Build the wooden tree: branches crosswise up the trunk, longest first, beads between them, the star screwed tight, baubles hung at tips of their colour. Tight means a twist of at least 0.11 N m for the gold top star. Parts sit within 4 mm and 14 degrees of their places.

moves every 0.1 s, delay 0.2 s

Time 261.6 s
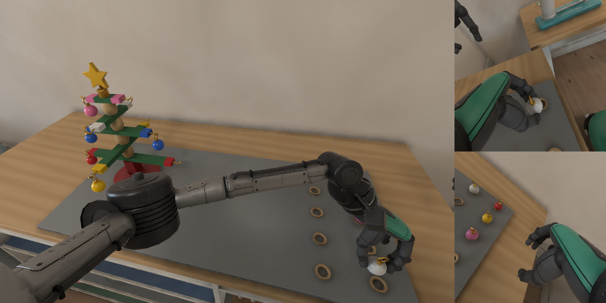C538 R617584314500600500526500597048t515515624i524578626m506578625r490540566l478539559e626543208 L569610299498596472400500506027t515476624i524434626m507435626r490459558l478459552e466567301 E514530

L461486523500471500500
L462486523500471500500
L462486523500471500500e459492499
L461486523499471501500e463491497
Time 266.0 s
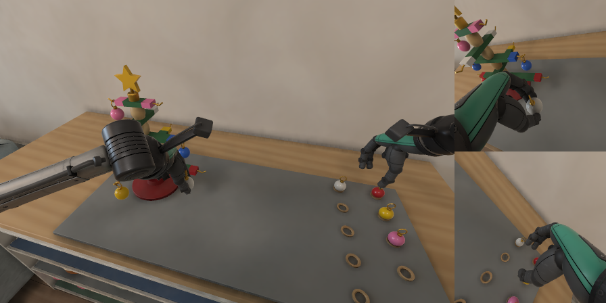C537 R585585345500600500495500600048t515515624i524578626m506578625r490540566l478539559e626544247 L472587334526596511537501407027t515476624i524434626m507435626r489458557l478458552e394558267 E496528

hold
hold
hold
hold
L499499500500499500500
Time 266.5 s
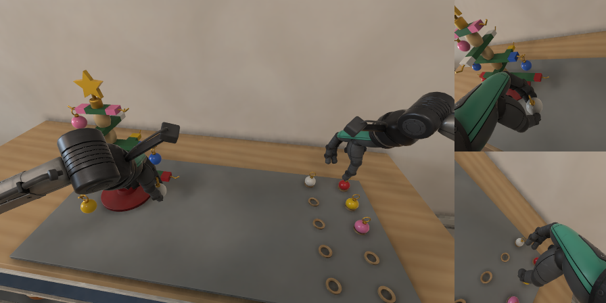C536 R574585352500600500487500599048t515515624i524578626m506578625r490540566l478539559e624544257 L463587331525596513545501411027t515476624i524434626m507435626r489458557l478458552e391558258 E491528

L493494500500495500500
L486487500500490499500
L475478501501483498500
L465471502501476497500
L459469502501472497500t502491498m499503499r500499499
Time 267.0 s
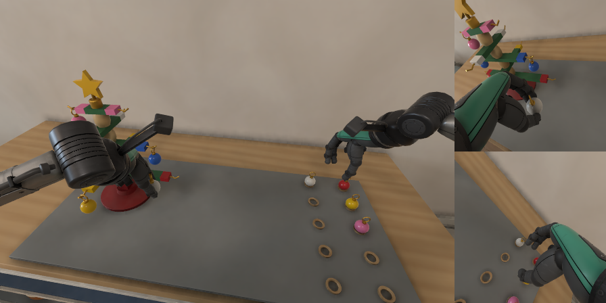C536 R574585352500600500487500599048t515515624i524578626m506578625r490540566l478539559e624544257 L459584331524596516554500416027t515476624i524434626m507435626r489458557l478458552e390557257 E491528

L457471502501471498500
L454482503501470498500e495490497
L451495503500471497500
L452504505500473497500
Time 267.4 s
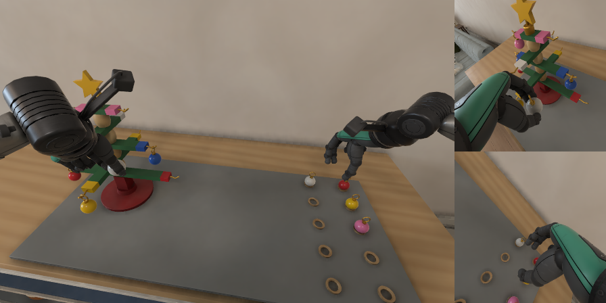C536 R574585352500600500487500599048t515515624i524578626m506578625r490540566l478539559e624544257 L441571333519594527583499444027t515476624i524434626m506435626r490457556l478458552e388553257 E491528

L458509507500476498500
L472508508501484499500
L487505507501492500500
L496502504
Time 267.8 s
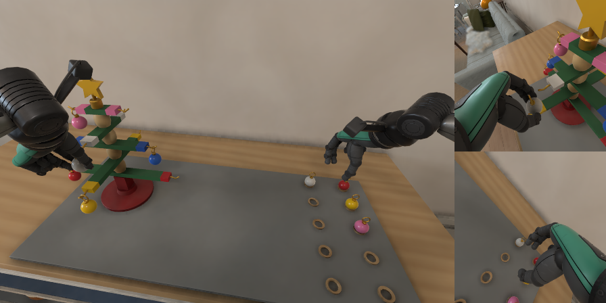C536 R574585352500600500487500599048t515515624i524578626m506578625r490540566l478539559e624544257 L422573335512593534598495479027t516476624i524434626m506435626r490457556l478458552e387553254 E491528

hold
L500500500
hold
Lt500491498i499507498
L501500503
L502500507
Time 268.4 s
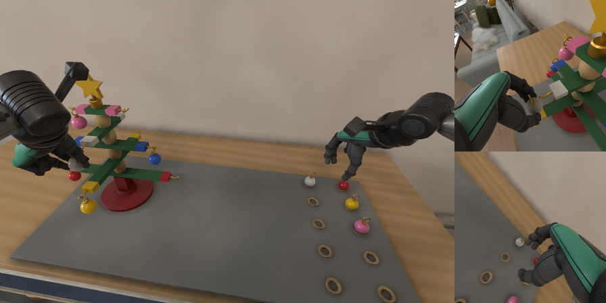C536 R574585352500600500487500599048t515515624i524578626m506578625r490540566l478539559e624544257 L420574337510593535598496483027t516476624i524434626m506435626r490457556l478458552e387553254 E491528

L502502510
L502503512500501500500
L502505511
L502506509
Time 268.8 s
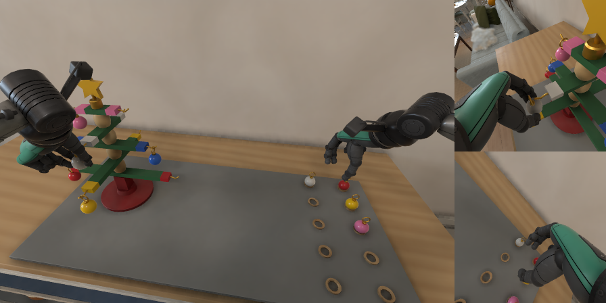C536 R574585352500600500487500599048t515515624i524578626m506578625r490540566l478539559e624544257 L420575340510593534598496483027t515477624i524435626m506435626r490457556l478458552e388554256 E491528

L501506505
L500505502
hold
hold
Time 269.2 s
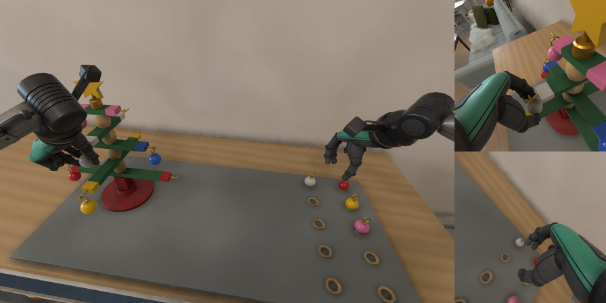C536 R574585352500600500487500599048t515515624i524578626m506578625r490540566l478539559e624544257 L421577343510593534598496482027t515477624i524435626m506435626r490457556l478458552e390555258 E491528

hold
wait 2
L499500499
hold
hold
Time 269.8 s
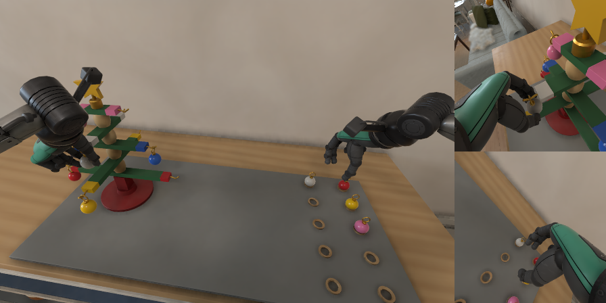C536 R574585352500600500487500599048t515515624i524578626m506578625r490540566l478539559e624544257 L421578344510593534598496482027t515477624i524435626m506435626r490457556l478458552e390555258 E491528

L500499500
hold
Lt501493499i500505499m500502500
L500500500499500500500t500498500i500502500m500501500
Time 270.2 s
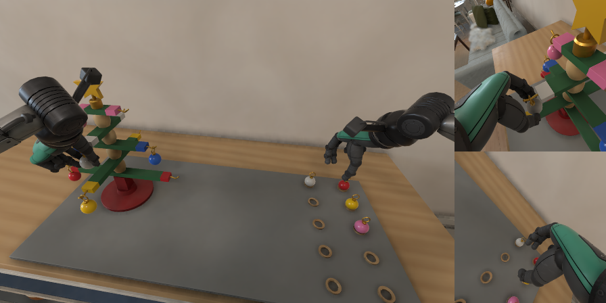C536 R574585352500600500487500599048t515515624i524578626m506578625r490540566l478539559e624544257 L421578343510593534598496482027t515477624i524435626m506435625r490457556l478458552e390555258 E491528

Lt500501500i500499500m500499500
Lt500501500i499499500
R500500500500499500500 L500499499501500500500t500502500i500498500m500498500
R502502498499496501500 L499497495t500502500i500497500m500497500
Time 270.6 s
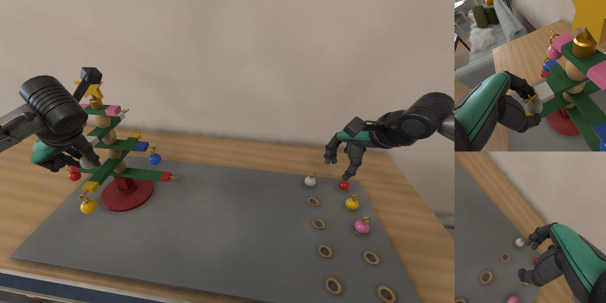C536 R574585352500600500487500599048t515515624i524578626m506578625r490540566l478539559e624544257 L421578343510594534598496482029t514478625i524434626m506435626r490457556l478458552e390555258 E491528

R506505496498491502500 L498494491t500505500i500493500m500493500r500501501l500501501e494495494
R511510493497484502500 L496491484499501500500t501508500i500489500m500488500r500502504l501502503e491493490
R514514490496477503500 L493490479498503501500t501505500l500501502e488493485
R516516489495474505500 L486495480496508503500t500501500i500496499m500495499r501502504l501502503
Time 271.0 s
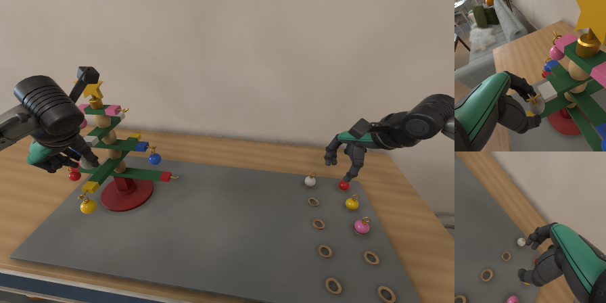C536 R576586351499600498480501598048t515515624i524578626m506578625r490540566l478539559e625543256 L420577342510593535598496482036t514481624i524430626m506431626r490458557l478458552e389554257 E491528

R517517489495473506500 L481501483494514504500t500499500r500501505l501501505
R518517490495472505500 L476508486492520506500
R517518490495472505500 L472512488491523507500r500499503
R517518489495472505500 L471514490490525508500l500500501
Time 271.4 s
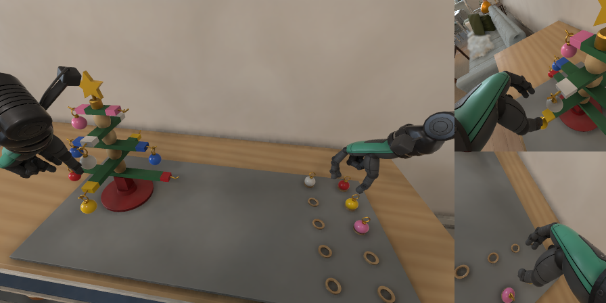C536 R582593347494599490447505584048t515515624i524578626m506578625r490540566l478539559e626541253 L415575333510595528596498471048t515485624i524422625m506422625r490460563l479461556e383551248 E491528

R517517489495471505500 L472514490490525508500r500500501l500500501
R517517490495471505500 L473514490490524508500
R516518490495472504500 L475513490491522507500
R515519490495475503500 L481510492494517505500
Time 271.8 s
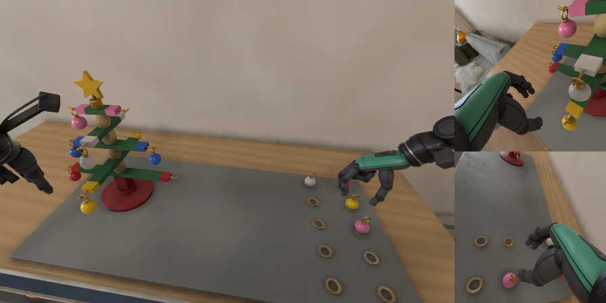C536 R589600342493598480417505555048t515515624i524578626m506578625r490540566l478539559e623548258 L403581328507599511579501439048t515485624i524422625m506422625r490460565l479461559e377548234 E491528

R512518492496479503500 L488506495496511503500
R508516495497486502500 L494503498498505502500
R504512497498493500500
R502507499
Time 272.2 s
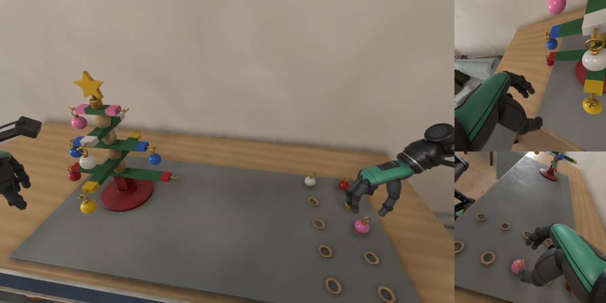C536 R596608337495596472402501521048t515515624i524578626m506578625r490540566l478539559e617556267 L395586324500600499561499421048t515485624i524422625m506422625r490460566l479461560e375545227 E491528

hold
hold
hold
R500504500
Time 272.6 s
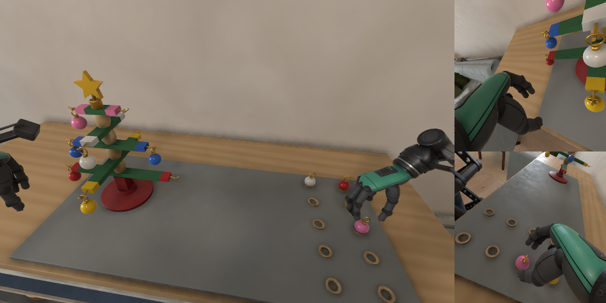C536 R597612336497595470401501515048t515515624i524578626m506578625r490540566l478539559e615558270 L394586324499600499560499420048t515485624i524422625m506422625r490460566l479461560e375545226 E491528

R500510500t500503500i499496500m500497500
R500518500t500505500i499494500m500495500
R499522500t500505500i500493500m500495500
R499520500t500505500i500493500m500495500
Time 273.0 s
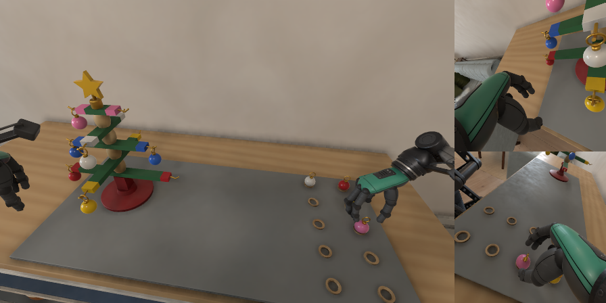C536 R597615337497595470401501515045t515516624i524576626m506576625r490540566l478539559e615558270 L394586324499600499560500420048t515485624i524422625m506422625r490460566l479461560e375545226 E491528

R500513501501500500500t500504500i500493500m500495500
R500507500t500504500i500493500m500495500
Rt500504500i500493499m500495500
Rt500499500i500498499m500495500
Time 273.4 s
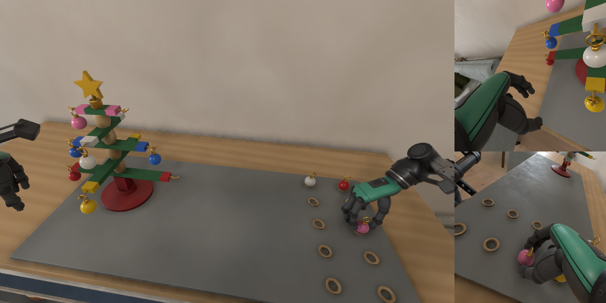C536 R597622337497595470401501515031t515522624i524567626m506570625r490540566l478539559e613561271 L394586324499600499560500420048t515485624i524422625m506422625r490460566l479461560e375545226 E491528

Rm500495500
Rt501505499i499497499m500500499
Rt501510498i499495499m500499499r500500498l501501499
Rr500500497l501501497
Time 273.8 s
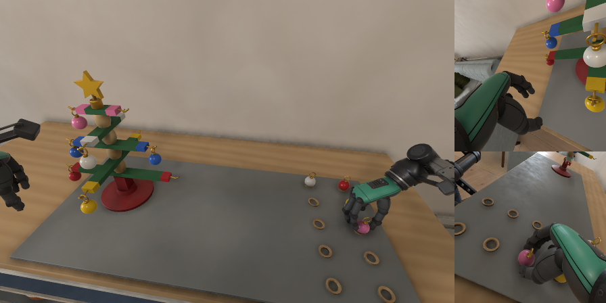C536 R597622337497595470401501515029t515521625i524565625m506565626r490540566l478539559e613562271 L394586324499600499560500420048t515485624i524422625m506422625r490460566l479461560e375545226 E491528

Rt500507499r500500497
Rt500506499r500500497l500500498
Rr500500497l500500498
Rl500500498
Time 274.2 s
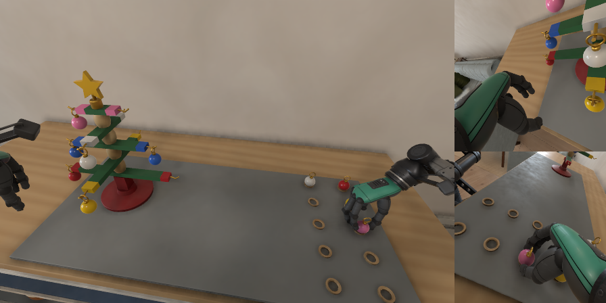C536 R597622337497595470401501515027t515524624i524565626m506566625r490540563l479540557e613562271 L394586324499600499560500420048t515485624i524422625m506422625r490460566l479461560e375545226 E491528

hold
R500498500r500501499l500501499
R500492500
R499485501
R491475502500502500500e507489496
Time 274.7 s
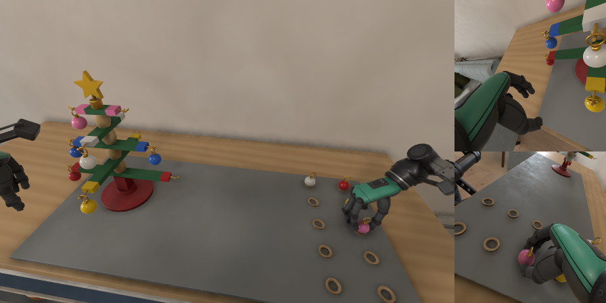C536 R597622337497595470401501515027t514524624i524565626m506566625r490540560l479540554e613561271 L394586324499600499560500420048t515485624i524422625m506422625r490460566l479461560e375545226 E491528

R479469504500506500500
R464470507500511500500
R451474509500516501500
R444476511500518501500t501507499m500497499r499501499l500500499
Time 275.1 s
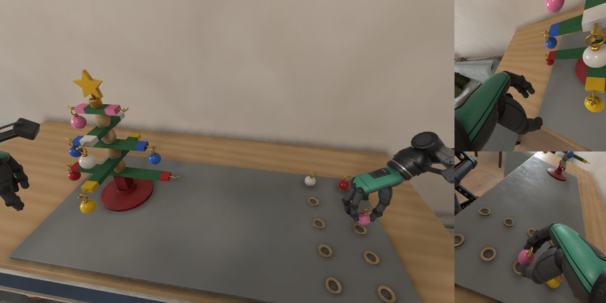C536 R592612337496596471402502519027t514523624i524565626m506566625r490541560l479541554e616557269 L394585324499600499560499420048t515485624i524422625m506422625r490460566l479461560e375545226 E491528

R442477511500519501500t501508499i500494499
R440478512501519501500t501509499r500501498
R440478512501519500500m500497499r500501498l500501499e495498508
R440477512501519500500
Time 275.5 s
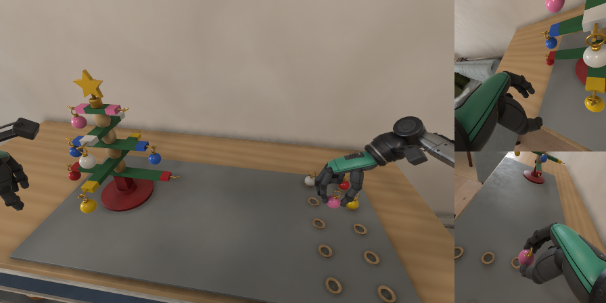C536 R570602342489595472409502543027t514523624i524565626m506566625r490542559l478541553e617556268 L394585324499600499560500420048t515485624i524422625m506422625r490460566l479461560e375545226 E491528

R440477512501519501500l500500499
R440478511500519501500
R440477512500519501500
R440477512501518501500
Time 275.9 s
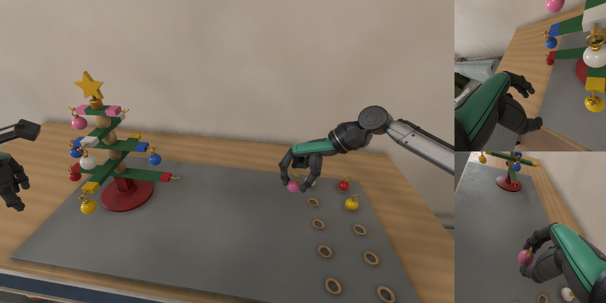C536 R544593348482596477425501566027t514524625i525565626m506566625r490543557l478542552e613557273 L394586324499600499560499420048t515485624i524422625m506422625r490460566l479461560e375545227 E491528

R440477512501518501500
R440477512501519500500
R440477511501519500500e460494532
R440477511501519500500
